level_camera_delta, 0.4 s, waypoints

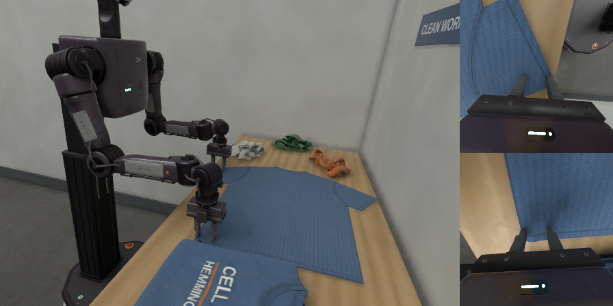R -39 558 724, 0 100 0, 96 0 -27, 40. L -20 558 1239, 0 100 -1, -96 0 27, 40. Base. Camera 1372, 2 36 93, 100 -7 0

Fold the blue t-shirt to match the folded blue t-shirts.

R500503500500500501494 L500502500500500500498 B500500500
